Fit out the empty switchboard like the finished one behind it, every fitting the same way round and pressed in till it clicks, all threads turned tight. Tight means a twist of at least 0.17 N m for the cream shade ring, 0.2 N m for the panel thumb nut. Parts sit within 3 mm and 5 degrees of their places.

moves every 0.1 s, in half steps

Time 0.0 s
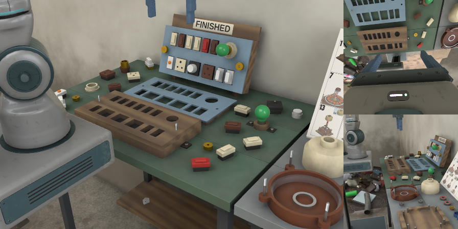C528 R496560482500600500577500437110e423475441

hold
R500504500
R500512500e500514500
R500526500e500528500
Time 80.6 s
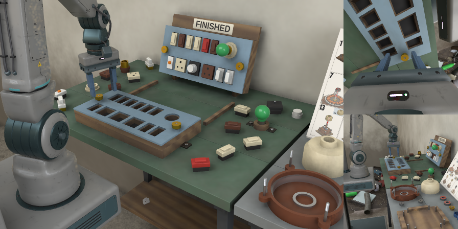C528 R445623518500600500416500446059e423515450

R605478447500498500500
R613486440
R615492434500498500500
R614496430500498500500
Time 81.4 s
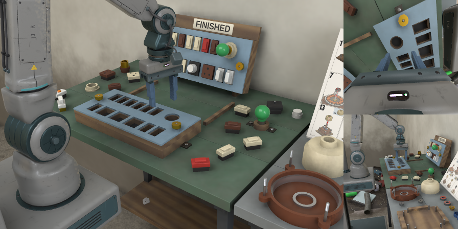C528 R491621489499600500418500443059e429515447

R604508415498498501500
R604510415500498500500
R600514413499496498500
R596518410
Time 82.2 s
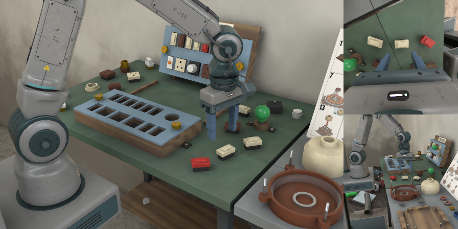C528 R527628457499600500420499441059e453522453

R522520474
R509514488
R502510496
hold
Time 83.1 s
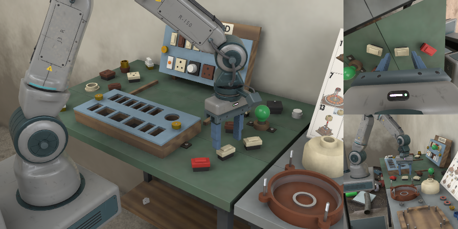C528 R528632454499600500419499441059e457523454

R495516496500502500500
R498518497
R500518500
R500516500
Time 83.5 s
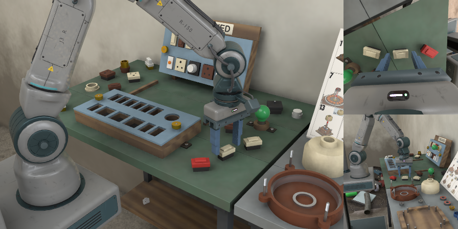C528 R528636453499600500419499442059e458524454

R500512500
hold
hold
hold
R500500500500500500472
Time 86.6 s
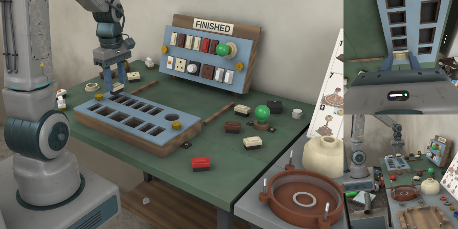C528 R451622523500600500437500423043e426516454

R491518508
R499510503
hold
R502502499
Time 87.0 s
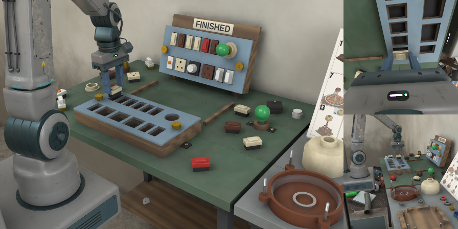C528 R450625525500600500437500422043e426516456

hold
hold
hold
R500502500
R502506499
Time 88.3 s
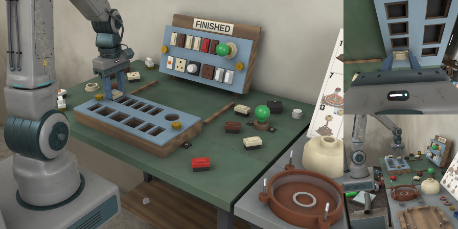C528 R450629525500600500437500422043e427517459

R502518499
R500520500
R500524500498500501500
R500528500
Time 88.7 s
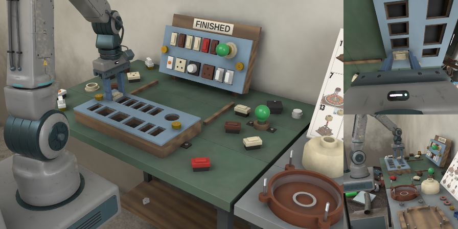C528 R450631525500600500437500422043e428517459

R500528500
R499530498
R501536497
R501540497
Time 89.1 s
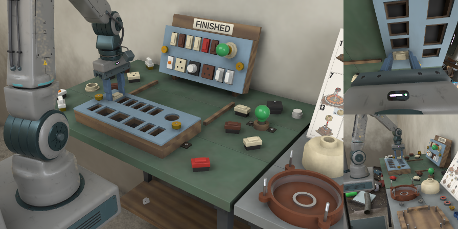C528 R450631525500600500437500422043e428517460

R501502502
hold
hold
hold
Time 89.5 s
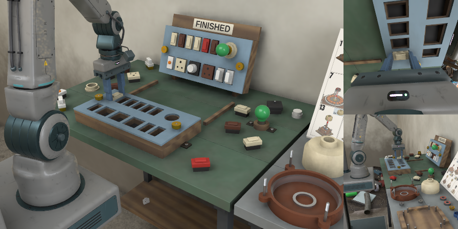C528 R450631525499600500437499422043e428518460

hold
hold
R502500499
R502498499
hold
hold
R500498500500500500516
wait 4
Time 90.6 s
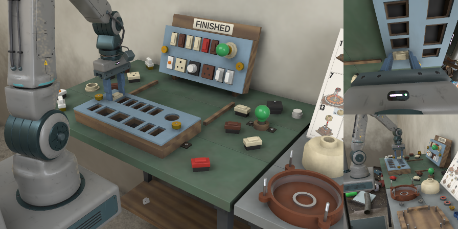C528 R450631525499600500437499422043e428517460

hold
hold
hold
R500490500
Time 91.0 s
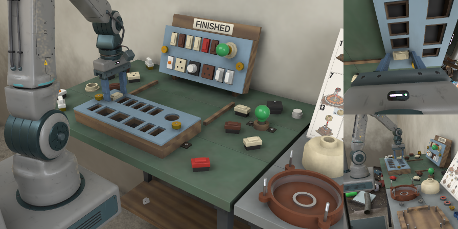C528 R450630525499600500437499422059e428517460

R499472503
R495460524500508500500
R489456557500522500500
R483468588500540500500
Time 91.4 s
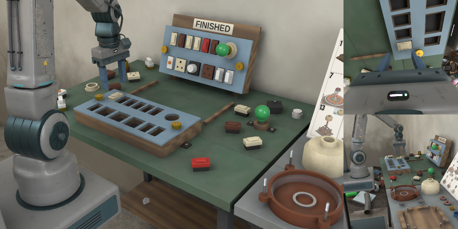C528 R448622533500600500429500430059e427517460

R480488606500556500500
R480510610500562500500
R482524602500558500500
R486532580500546500500
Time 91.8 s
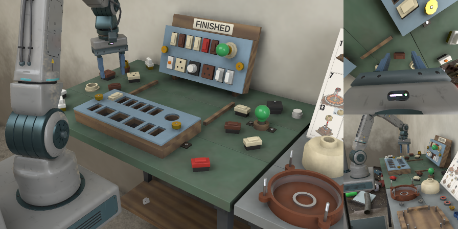C528 R444624554499600499407499465059e429523477

R490536554502532499500
R495534531502518499500
R498524513502508499500
R499514503
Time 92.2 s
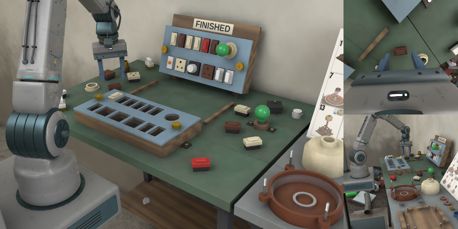C528 R443630560500600500403500476059e429528486

R500506500500502500500
hold
hold
hold
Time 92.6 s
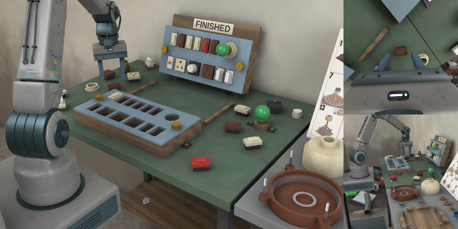C528 R443631560500600499403500477059e429528486

R502510499500494500500
R503518501500490500500
R501524502500490500500
R501524502500494500500
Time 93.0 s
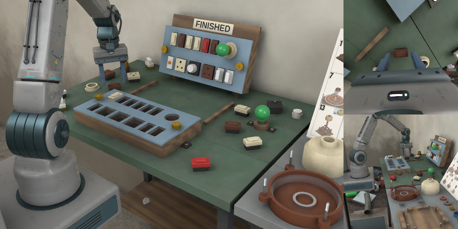C528 R443635560500600499404500471059e430529488

R500520500500496500500
R502512499
hold
hold
hold
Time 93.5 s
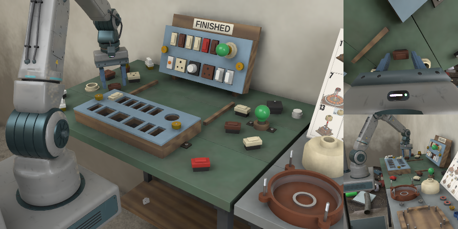C528 R444637560500600499405499470059e430530489

R500500500500500500472
hold
hold
hold
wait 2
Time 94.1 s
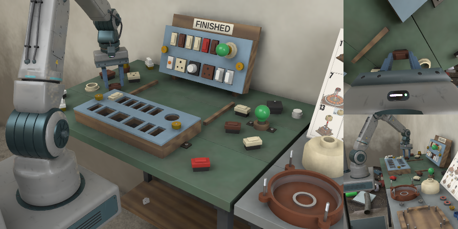C528 R444637560500600499405499470043e430530489

R501482497
R502462492500498500500
R509444472500490500500
R516438447500478500500
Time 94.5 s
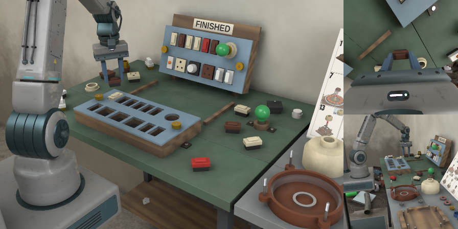C528 R445629557500600499406500465043e430527484

R523442424500468500500
R528452408500460500500
R530468400498456501500
R531480397498456501500
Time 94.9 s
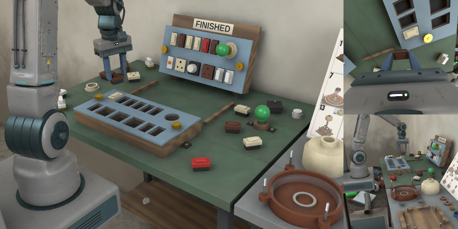C528 R451620537500600500420500440043e429519466

R530496404499462498500
R527506415499468498500
R521518435498476501500
R513524458498484501500
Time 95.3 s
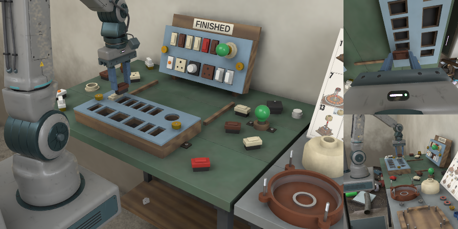C528 R456622521500600500435500424043e426516454

R508522477
R502516492500496500500
R501510497
hold
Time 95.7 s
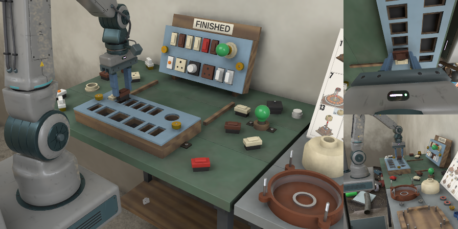C528 R456625519500600500437500422043e427516454

hold
hold
R500502500
R500508500
R500512500
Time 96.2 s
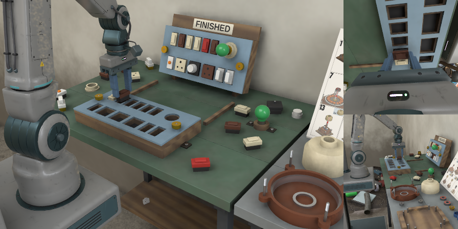C528 R456626519500600500437500422043e427516454

R500512500
R500510500
R500510500
R500512500
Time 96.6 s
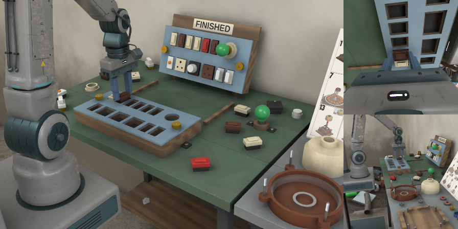C528 R456628519500600500437500422043e427516456

R500514500
R500516500
R500518500
R500518500
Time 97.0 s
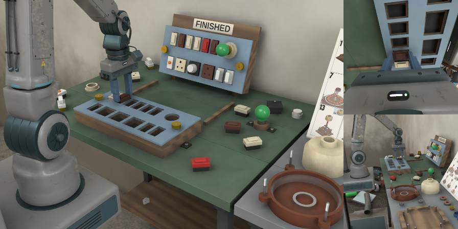C528 R456629519500600500437500422043e428516456

R500522500
R500526500
R500530500
R500530500
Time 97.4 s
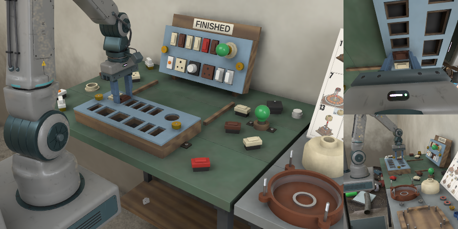C528 R456630519500600500437500422043e428517457

R499532498
R499536498
R502502503500500500500
R501502502
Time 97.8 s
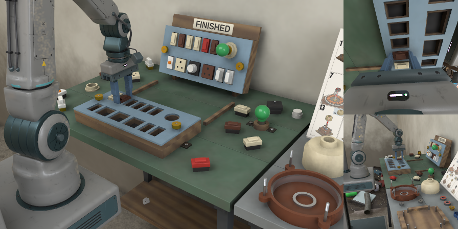C528 R456631519500600500437500422043e428517457

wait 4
R500502500500500500500
R500500500
R499498498
hold
hold
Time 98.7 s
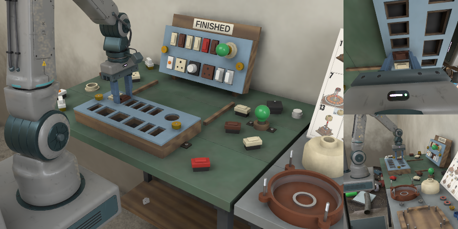C528 R456631519500600500437500422043e428517457

R500500500
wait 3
R500500500500500500516
hold
hold
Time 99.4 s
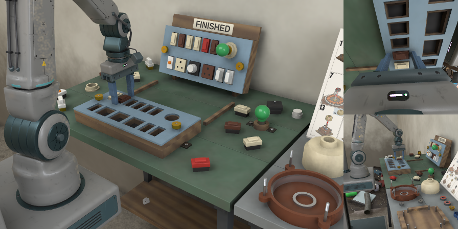C528 R456631519500600500437500422059e428517457

hold
R502492499
R506476499
R524464498500494500500
R559462494500482500500
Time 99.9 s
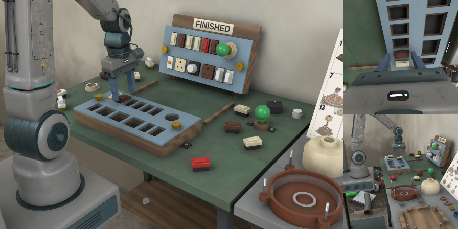C528 R458626519500600500438500421059e428516455

R591470489500468500500
R609480486500454500500
R618488485500444500500
R623492485500436500500
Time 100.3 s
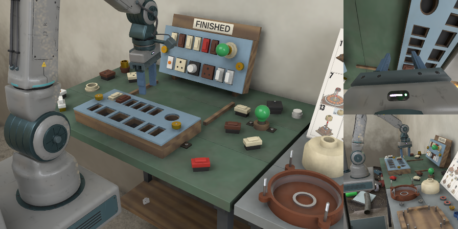C528 R480621517500600500465500406059e433517457

R623498485500430500500
R622502483499428498500
R622504483499426498500
R620506484500426500500
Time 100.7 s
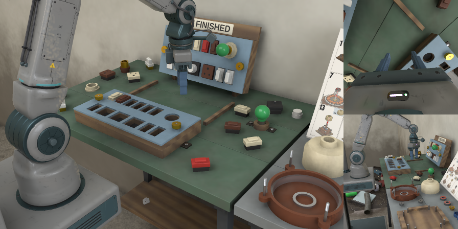C528 R505621514499600500516500401059e447522463

R621510486500428500500
R621514486501430497500
R617518484501436497500
R607522485500446500500
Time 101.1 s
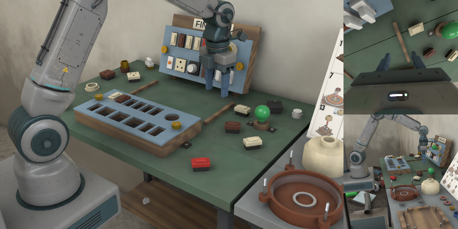C528 R531624511499600500561501421059e464530467

R591524489500458500500
R568524493501470497500
R543522494501480497500
R521520497
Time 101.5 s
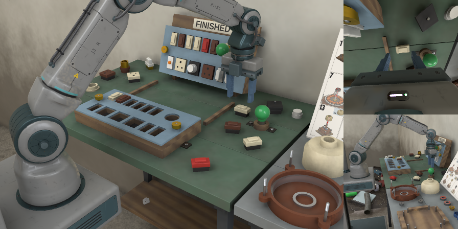C528 R546629509499600501578501438059e475538468

R509514499500496500500
R503506501
R500502500
R500502500
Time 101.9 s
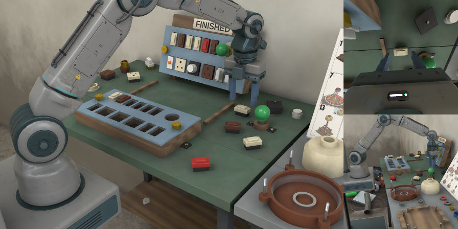C528 R547631509499600501580501439059e477540468

hold
hold
R500508500
R499518498
R499524498
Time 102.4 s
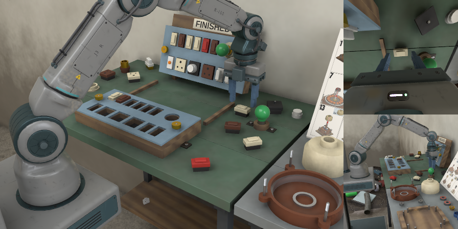C528 R547633509499600501580501439059e477540468

R500522500
R500518500
R500512500
R500506500
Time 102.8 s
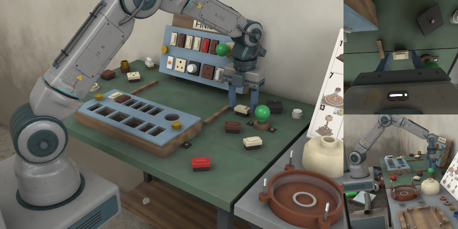C528 R547637509499600501579501439059e478541469

hold
hold
hold
R500500500500500500472
hold
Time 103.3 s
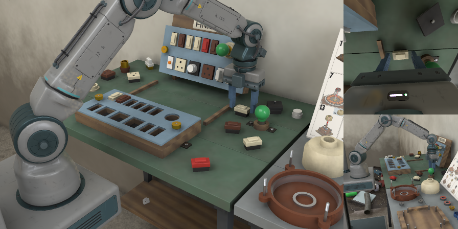C528 R547637509499600501579501439050e478541469

hold
hold
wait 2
R491482501
R476464502
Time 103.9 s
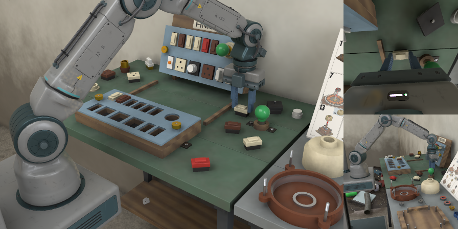C528 R547636509499600500579501439043e478541468

R445454504
R413456506500496500500
R389460508500476500500
R376464509500452500500
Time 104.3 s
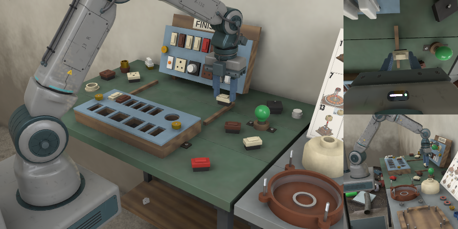C528 R530627510500600501584500445043e465530465

R373472508498430501500
R373476508498418501500
R372482509498410501500
R370484510499406503500
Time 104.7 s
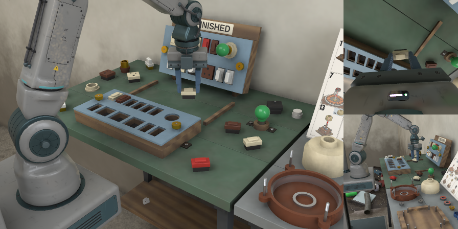C528 R507622511500600500599500490043e448521458

R370488510499406503500
R373494508500412500500
R380500509500422500500
R394506508500436500500
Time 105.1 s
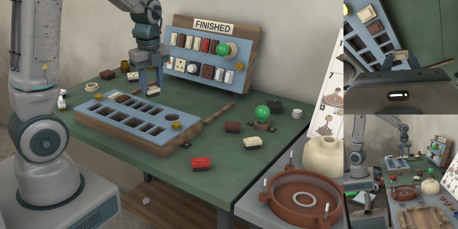C528 R477620513501600500581500559043e434516451

R419512507499454503500
R442516503499470503500
R467518503501484502500
R485514502500492500500
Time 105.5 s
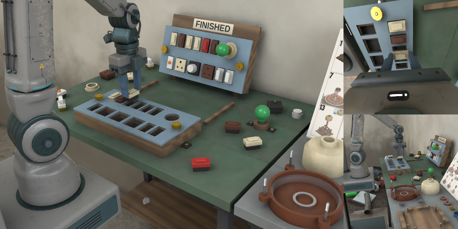C528 R464624514500600500564500577043e429516450

R496510500
hold
hold
hold
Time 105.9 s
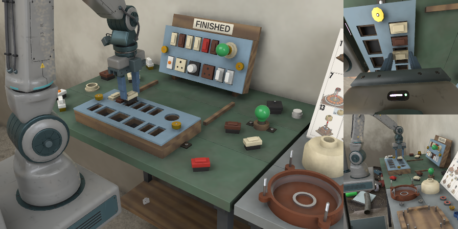C528 R463625514500600499563501578043e430516451

R500502500
R500508500
R500512500
R501512502
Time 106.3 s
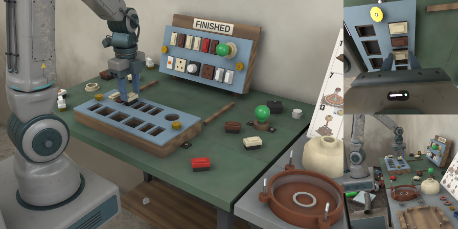C528 R463627514500600499563501578043e430516451

R500510500
R500510500
R500512500
R500514500
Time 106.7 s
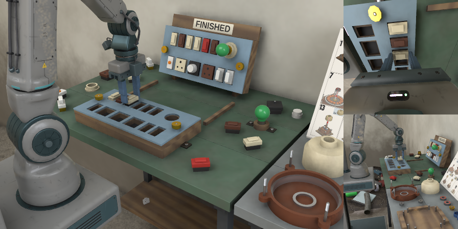C528 R463628514500600499563500578043e432516452

R500516500
R500518500
R500518500
R500524500
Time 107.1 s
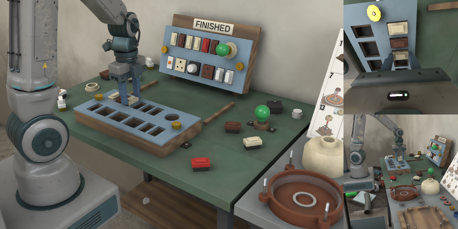C528 R463629514500600499563500578043e432516453

R500528500
R500530500
R500530500
R500532500
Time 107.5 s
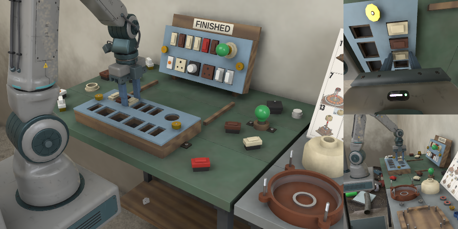C528 R463631514500600500563500578043e433517454

R500536500
R501500502
hold
hold
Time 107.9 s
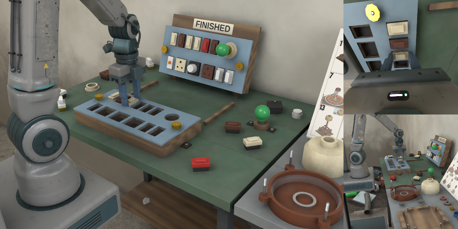C528 R463631514500600499563501578043e433517453

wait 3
R500498500
hold
hold
R500496500500500500516
